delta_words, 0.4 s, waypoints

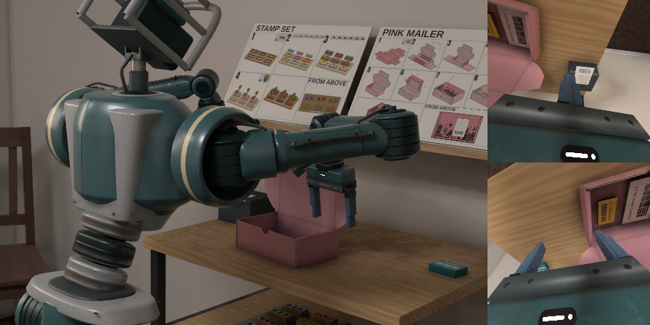R 212 443 1735, 12 99 11, -64 -1 77, 96. L -42 365 2012, 24 95 20, -64 0 77, 0. Base. Camera 567, 0 18 98, 100 -2 0

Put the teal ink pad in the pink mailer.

R right 104 down 21 near 42 tipnear 1 open 4 L right 0 tipaway 0 open 1 B499500500
